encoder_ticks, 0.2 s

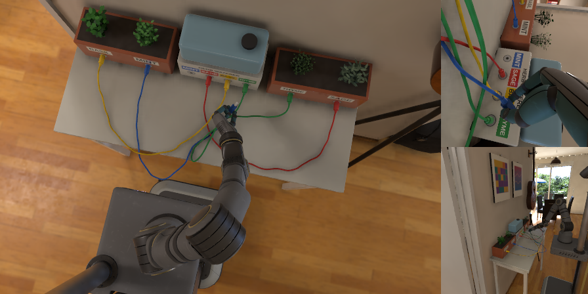R joints 61 28 29 137 -63 -45 -44, 470 -97 94, 73 -27 -63, 47 86 18, 5, tips 13 26 104, 14 50 105, 5 38 53. Torso joints 580. Base. Camera 209 -103 1138, 14 1 -99, 21 -98 2
2745,2361,2382,3604,1336,1531,1543,5,13,26,104,14,50,105,5,38,53,580,0,0,2048

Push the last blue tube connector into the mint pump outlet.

2703,2353,2430,3570,1233,1622,1631,0,14,33,102,14,43,104,5,38,53,580,0,0,2048
